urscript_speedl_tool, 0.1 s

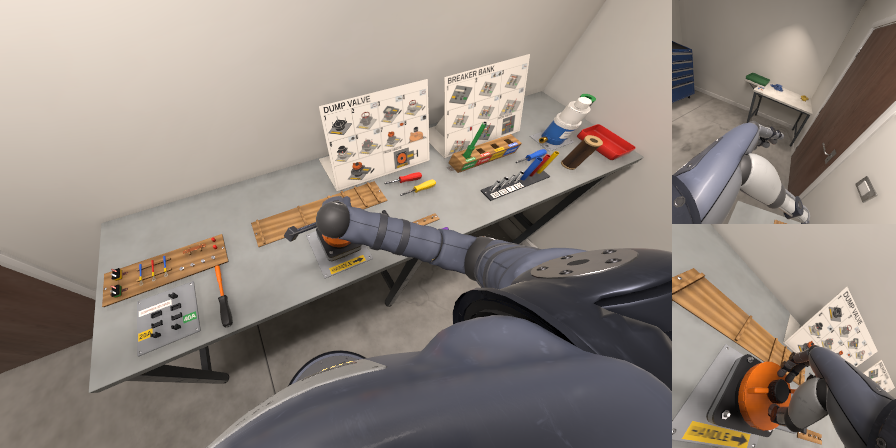R 7 617 393, 25 97 6, -23 0 97, 40, tips 15 19 124, 24 75 126, 6 74 125, -10 40 63, -21 39 57. L -506 150 99, -65 54 53, 63 0 78, 96, tips 15 12 123, 21 -106 124, 4 -106 125, -13 -107 122, -28 -104 102. Base. Head -22 57. Camera 1613, 0 84 54, 100 0 0

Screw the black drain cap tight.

speedl(in_tool([-0.006, -0.010, -0.030, 0.00, 0.00, 0.00]), a=5) # right
rq_move(148) # right
set_thumb([0.000, 0.000, 0.000]) # right
set_index([0.000, 0.000, 0.000]) # right
set_middle([0.000, 0.000, 0.000]) # right
set_ring([0.001, -0.003, 0.012]) # right
set_little([0.000, 0.000, 0.000]) # right
speedl(in_tool([0.000, 0.000, 0.000, 0.00, 0.00, 0.00]), a=5) # left
rq_move(0) # left
set_thumb([0.000, 0.000, 0.000]) # left
set_index([0.000, 0.000, 0.000]) # left
set_middle([0.000, 0.000, 0.000]) # left
set_ring([0.000, 0.000, 0.000]) # left
set_little([0.000, 0.000, 0.000]) # left
set_base([0.000, 0.000, 0.00])
set_head([0.00, 0.00])
